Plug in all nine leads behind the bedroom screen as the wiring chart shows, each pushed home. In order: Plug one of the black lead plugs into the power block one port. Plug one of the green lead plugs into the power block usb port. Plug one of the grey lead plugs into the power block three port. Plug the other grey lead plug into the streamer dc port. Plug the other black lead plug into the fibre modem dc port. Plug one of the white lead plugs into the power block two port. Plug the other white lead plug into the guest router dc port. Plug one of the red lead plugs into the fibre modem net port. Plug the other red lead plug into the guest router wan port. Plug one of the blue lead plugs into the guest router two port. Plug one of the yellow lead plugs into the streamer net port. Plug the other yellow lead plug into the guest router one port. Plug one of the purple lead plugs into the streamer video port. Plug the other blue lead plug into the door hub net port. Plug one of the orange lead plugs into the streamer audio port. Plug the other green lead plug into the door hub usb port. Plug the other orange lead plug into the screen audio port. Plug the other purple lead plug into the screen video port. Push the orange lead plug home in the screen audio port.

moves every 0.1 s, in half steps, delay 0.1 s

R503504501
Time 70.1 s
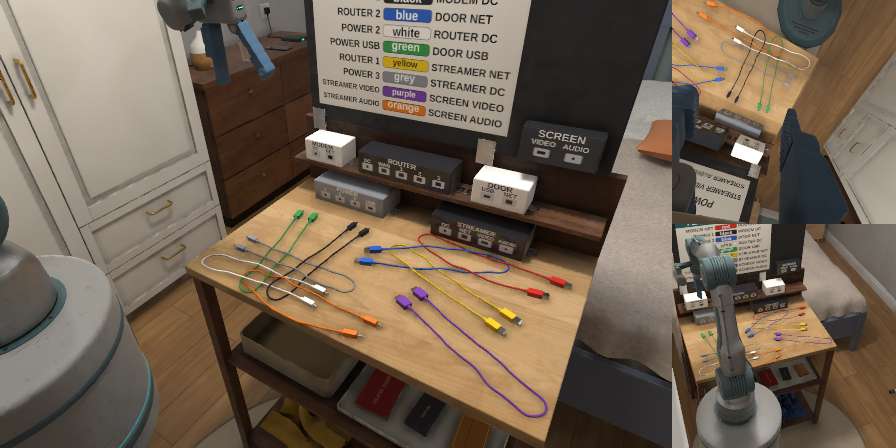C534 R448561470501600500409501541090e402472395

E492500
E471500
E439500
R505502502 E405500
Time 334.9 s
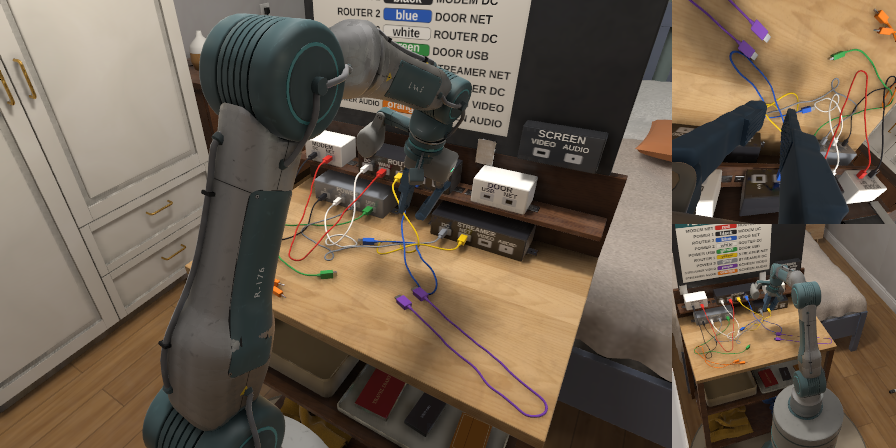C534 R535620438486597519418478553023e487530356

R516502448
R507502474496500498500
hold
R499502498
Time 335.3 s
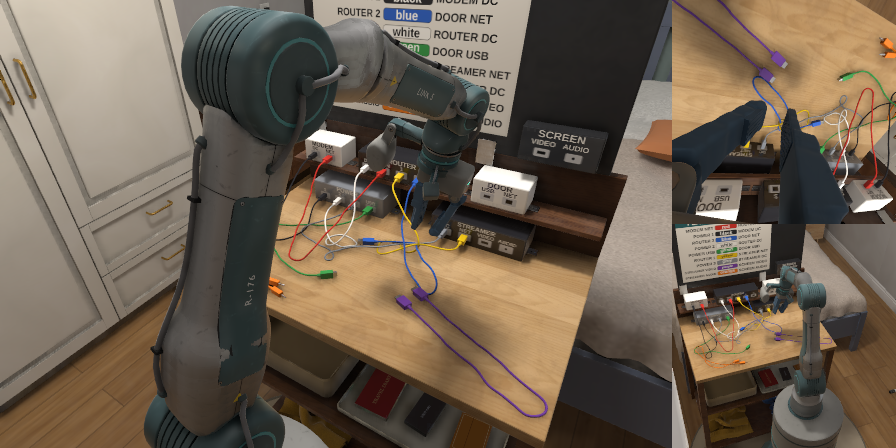C534 R539621427488598517418481553023e486528350

hold
R499502498500498500504
R499512496500488500500
R499524491500474500500
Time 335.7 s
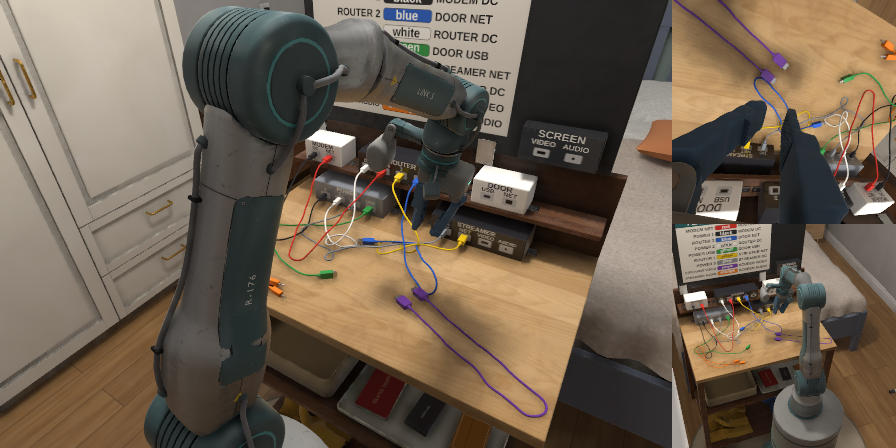C534 R539621426488598516417481552024e486528350

R500540486501460502500
R502548483501450502500
R503552481501444502500
R502552480500442500500
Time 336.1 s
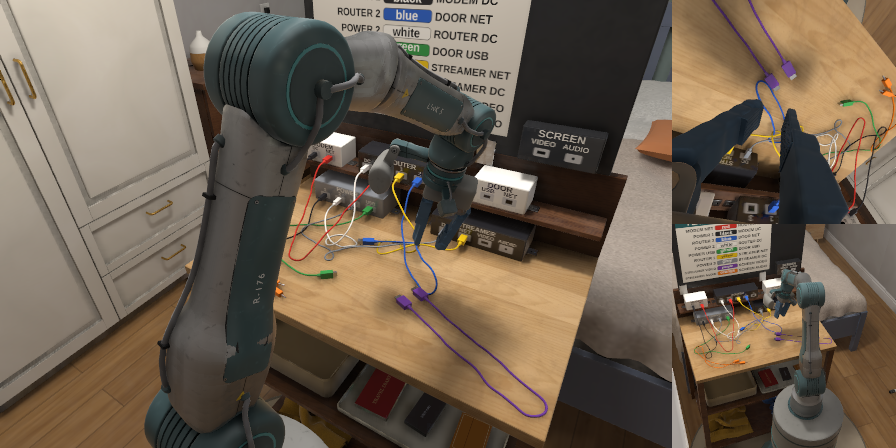C534 R540629424483598512405480525027e489530353

R502554481500442500500
R502554482500442500500
R502552482500442500500
R502550480500444500500
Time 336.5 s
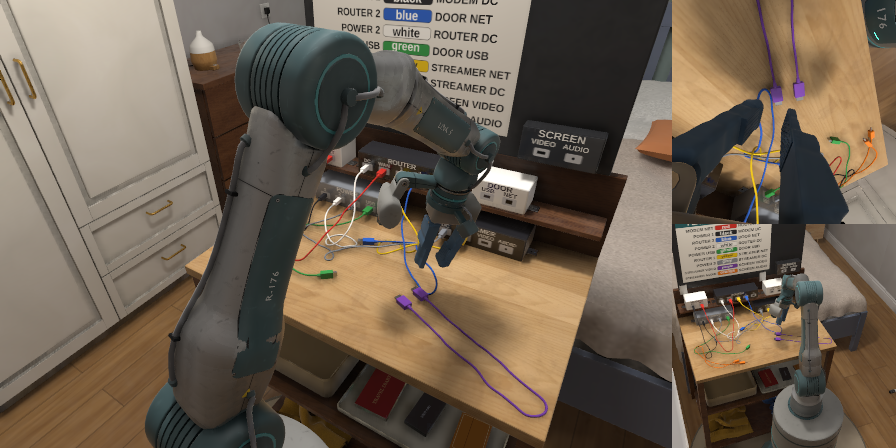C534 R541640420479598504403480484027e495533358

R502546482498450500500
R500540485498458499500
R499528491500472500500
R499516493500484500500
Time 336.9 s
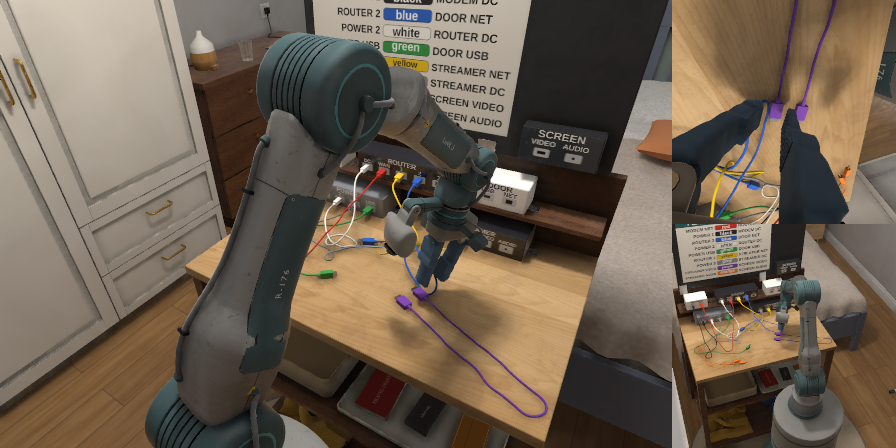C534 R541649417479598496414479453027e499536362

R500508496500492500500
hold
R498502499500498500500
hold
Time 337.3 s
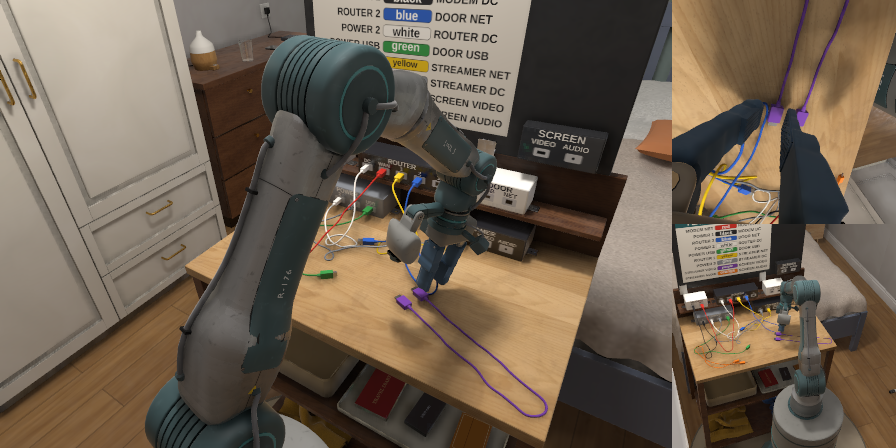C534 R542650417479598495417479448027e500537363

hold
R498502499
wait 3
R472500511
R448502524
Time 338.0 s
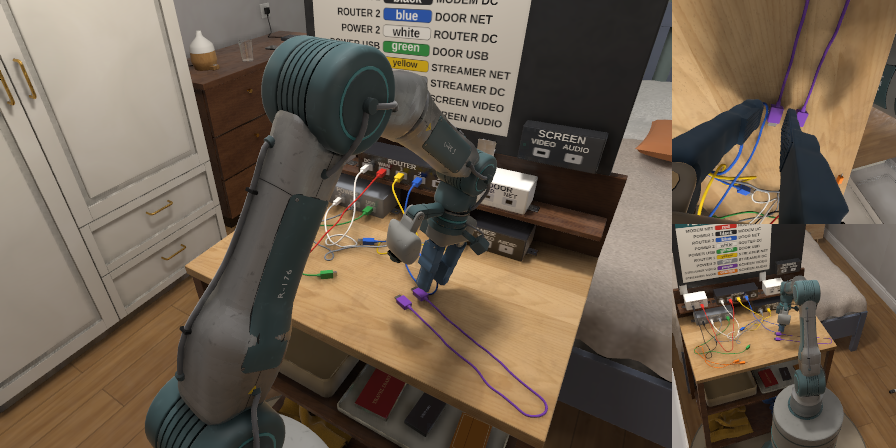C534 R541651417479598494417479448027e500537363

R431504533501498498500
R432508531
R450522521
R474538512
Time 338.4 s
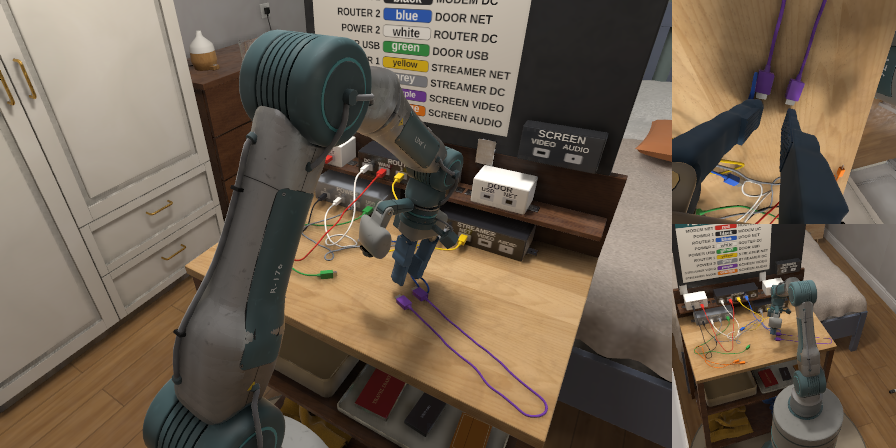C534 R528652423480598495418480447027e494536365

R492544502
R499534502
R511520505
R523508509
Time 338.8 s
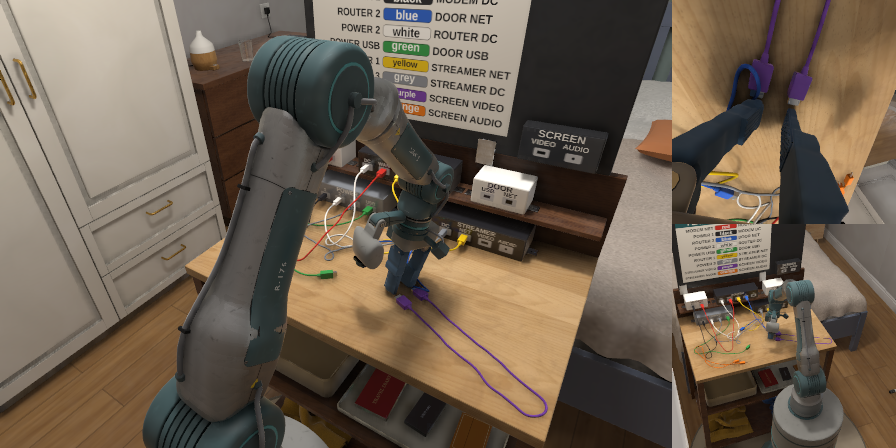C534 R527659424479598495418479447027e495538369

R530504512
R531504515
R528502512
R517504506
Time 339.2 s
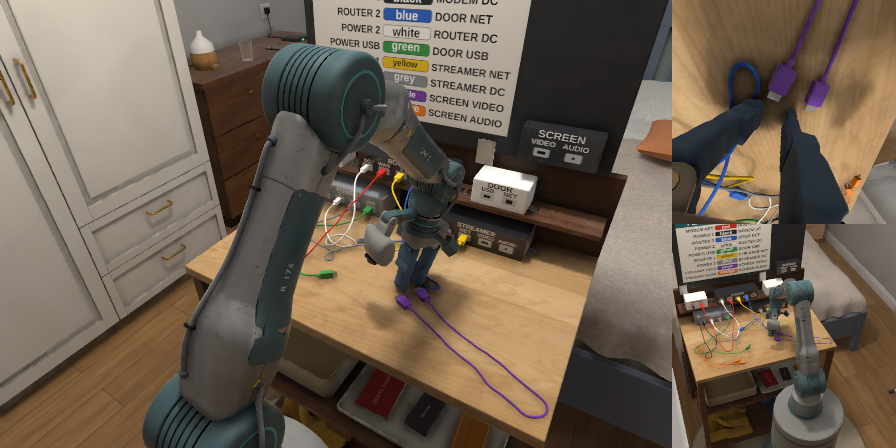C534 R533659427479598495418479447026e498540371

R506504494
R497502486
R494502482
R496502483
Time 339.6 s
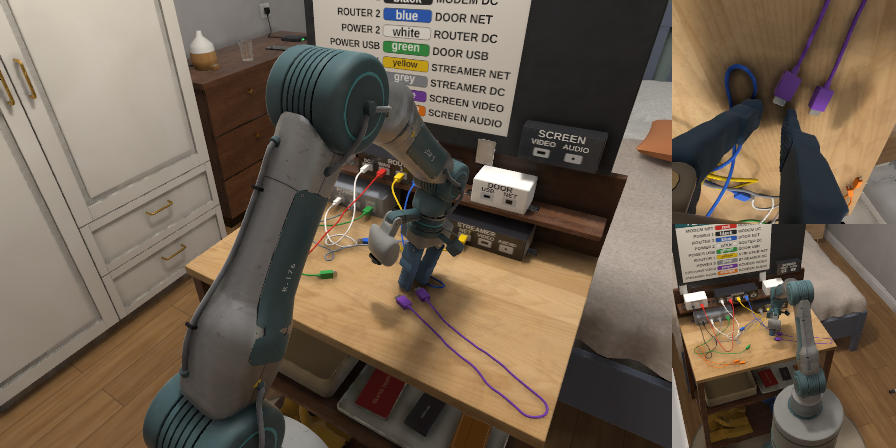C534 R534659426479598495418480447027e499541371

R505502477
R515502469
R522502462
R522502462
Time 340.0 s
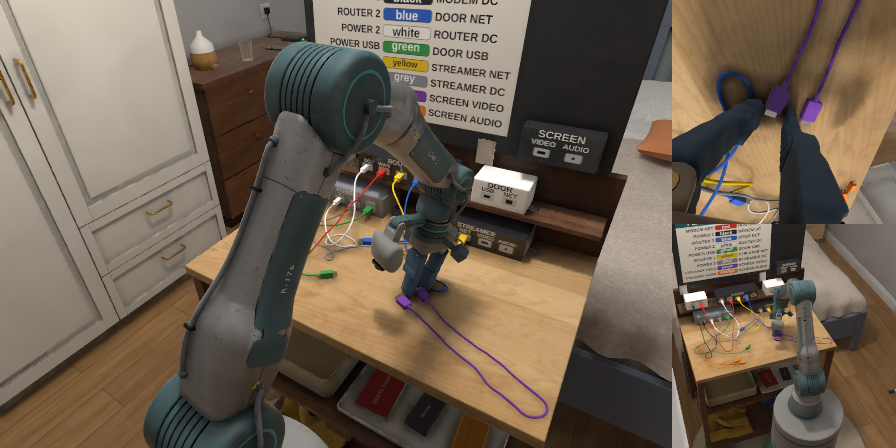C534 R536659421479598495418480447027e500540368

R517502468
R512502477
R506502487
R503502492
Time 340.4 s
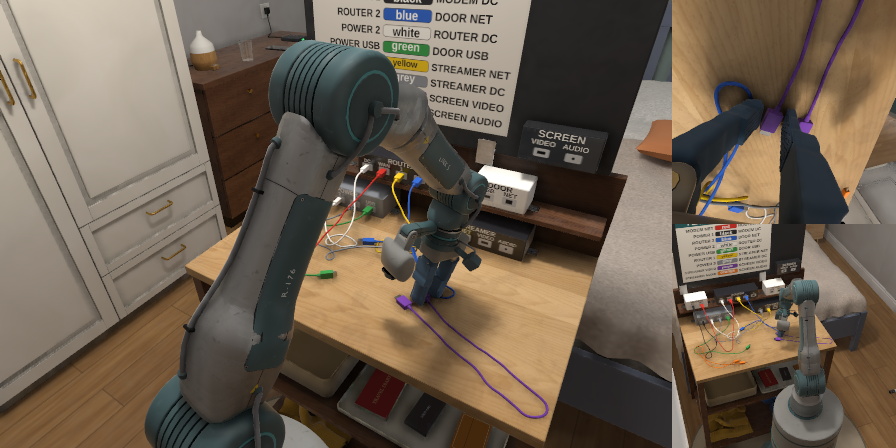C534 R539659416479598495418480447027e501539365

R500502496
hold
R499502497
hold
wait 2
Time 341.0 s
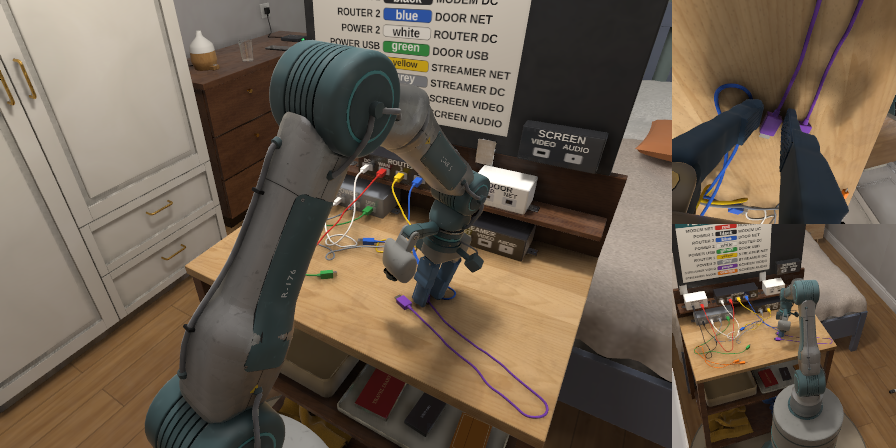C534 R540659415479598495418480447027e501539365

hold
R496502500500512500503
R494504501499522502500
R497504501497524501500
R497506501497520501495
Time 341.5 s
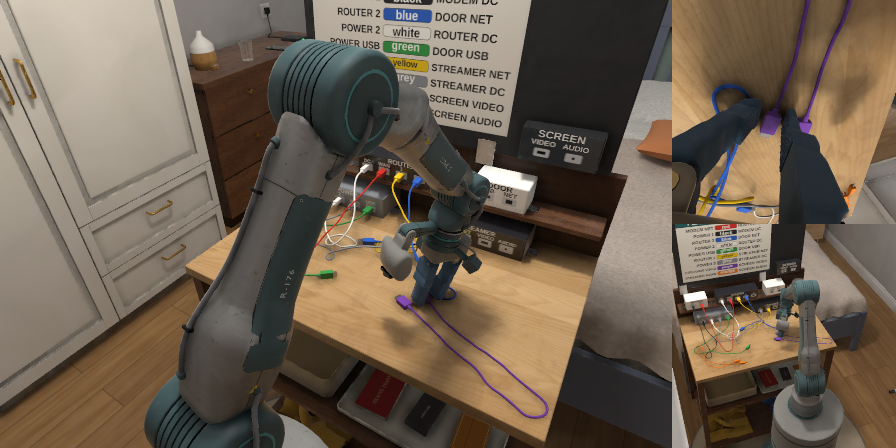C534 R539659416478598497413479455030e501538365

R496508498499512502500
R497510497499506502491
R500512496
hold
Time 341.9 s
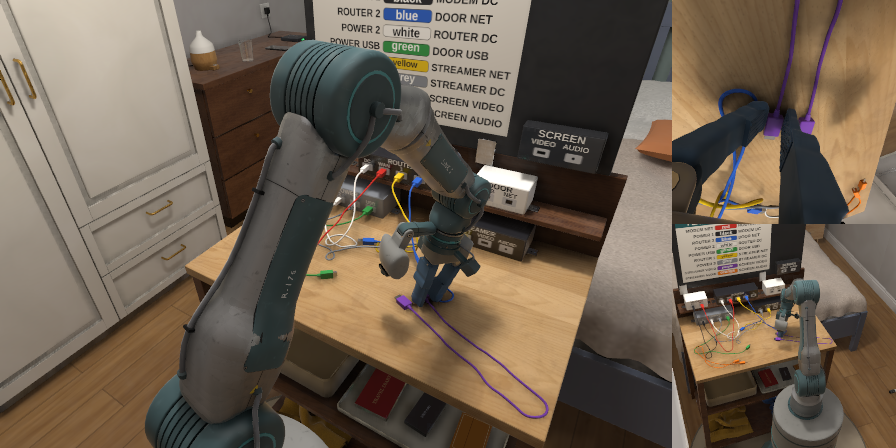C534 R540660416478598498410479461020e502539365

R499508497
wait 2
R499508497500500500497
hold
R499508497499500502497
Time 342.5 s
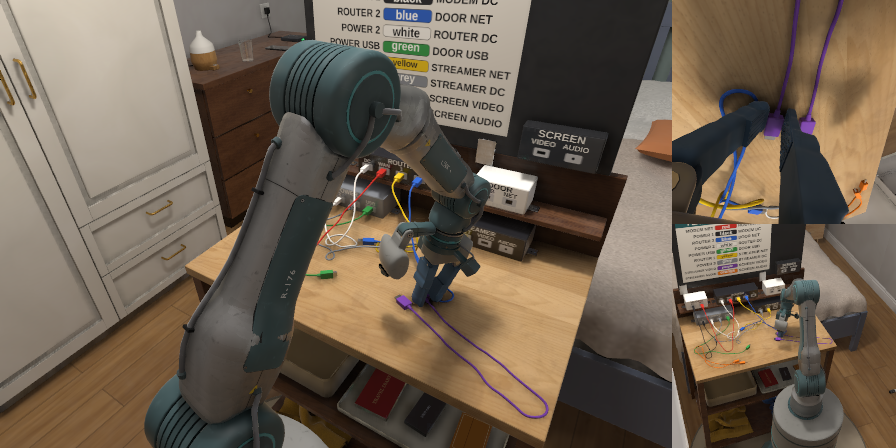C534 R540660416479598498410480461020e502539365

hold
R499506497500500500490
R499508497500500500490
R497506497500500500491
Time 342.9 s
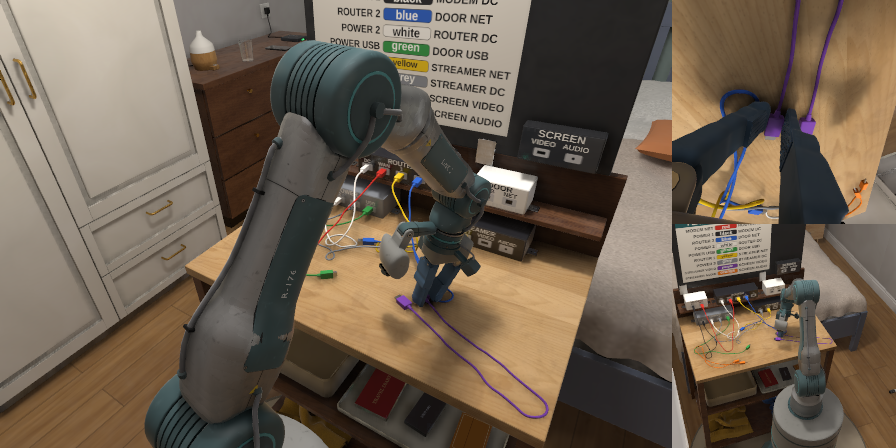C534 R540660416479598497410479461018e502539365

hold
hold
R497498497
R497488497
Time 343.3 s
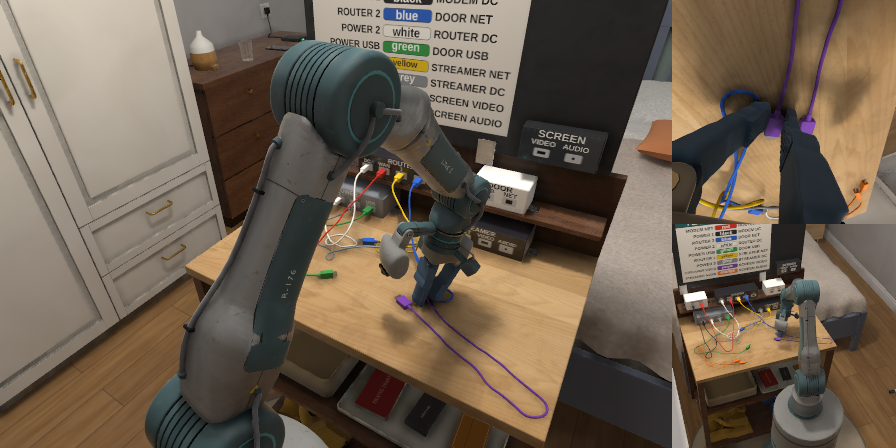C534 R540660416479598497410479462018e502539365

R498476499
R498470499
R498478499
R498492499
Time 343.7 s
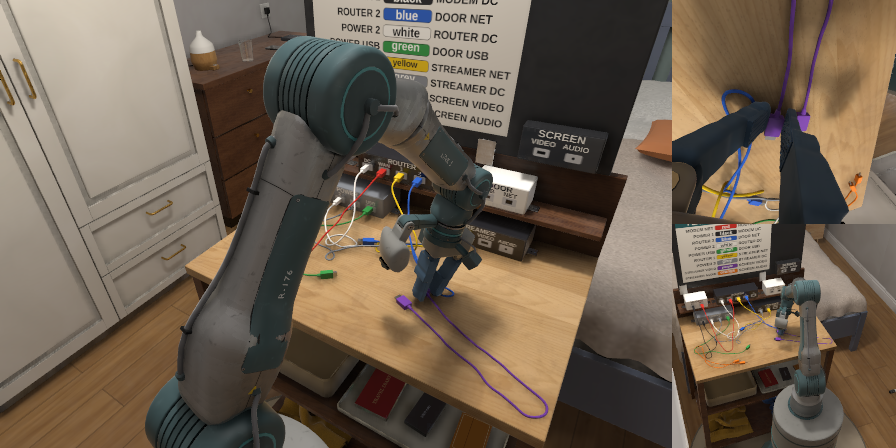C534 R540655416478598497410479461018e500537363

hold
hold
hold
hold
R507486509500512500500
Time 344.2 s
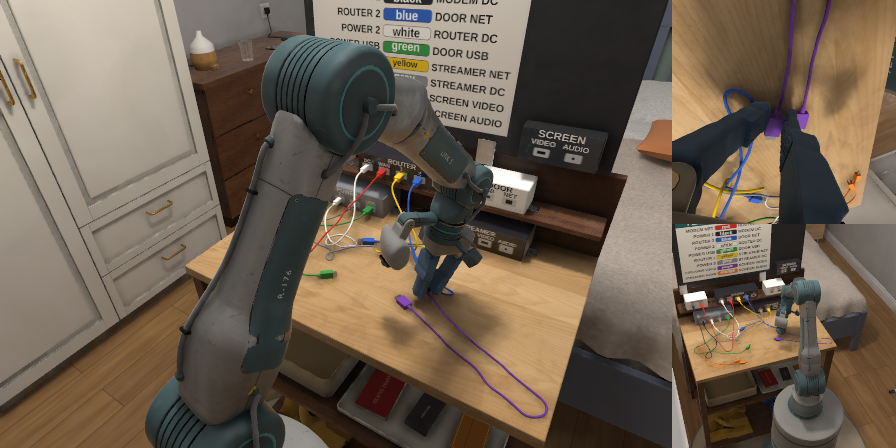C534 R540655416478598497410479461018e500537363

R518472520501524503500
R538462536501538503500
R551462550499550502500
R565466563500558502500
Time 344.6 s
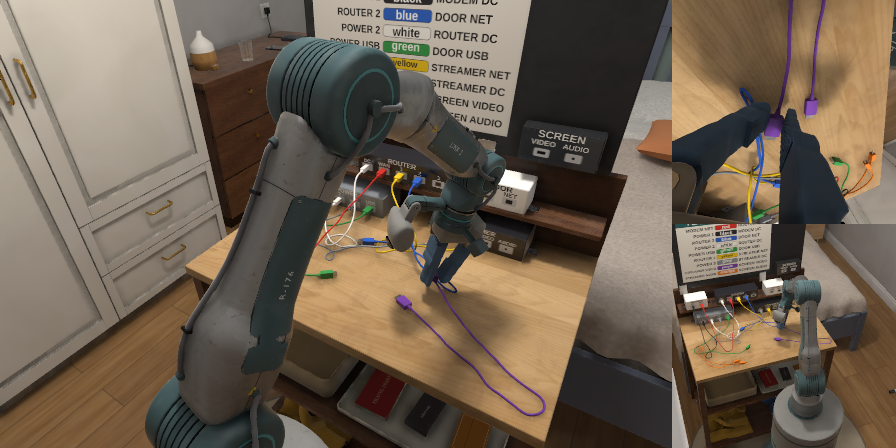C534 R545649421477597502405478480018e501537363

R570474570502560500500
R574480572502560500500
R576484572502560500500
R575488569502558500500
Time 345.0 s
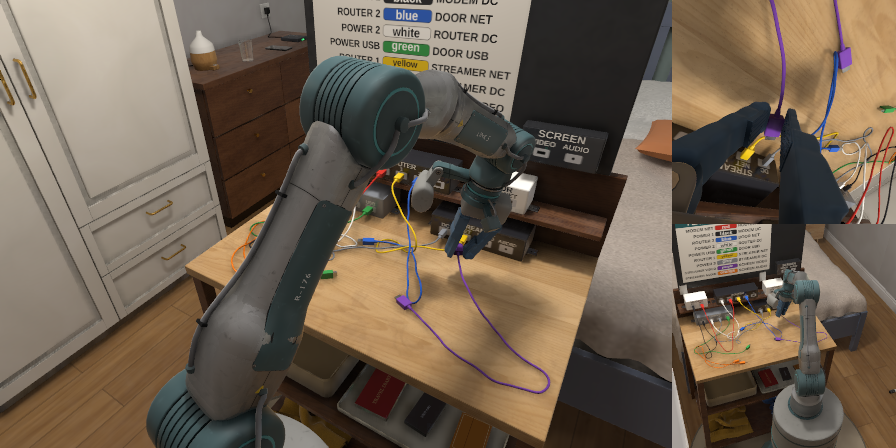C534 R560643435479597511405477522018e508544368

R568494565504552499500
R549518549504538498500
R531544531502524499500
R512558516
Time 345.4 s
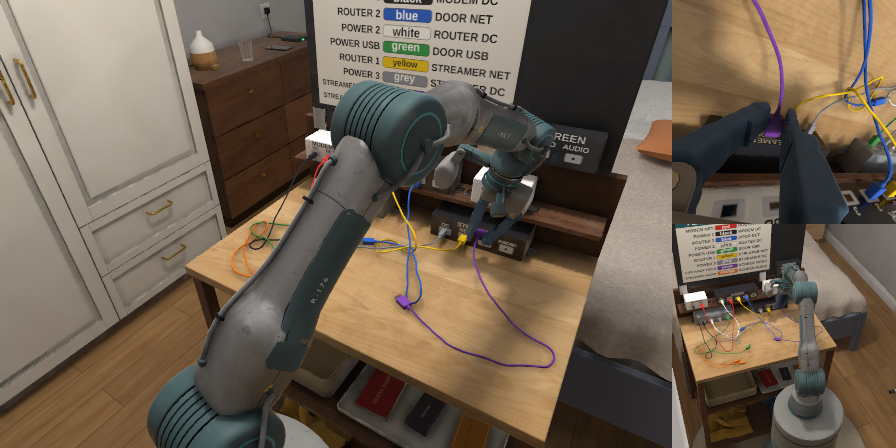C534 R573644447483597518418476551018e516552374

R503552508502504499500
R499538503
R501524502
R500514500
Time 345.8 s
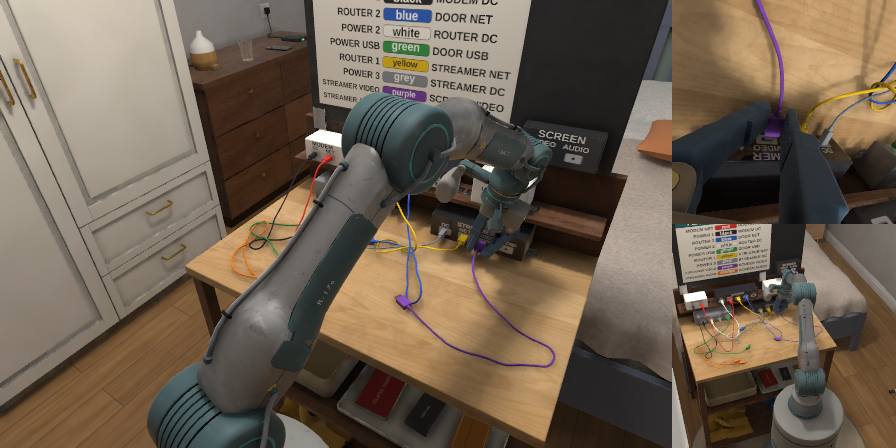C534 R575653449484597520419475554018e519557377

R498510501
hold
hold
hold
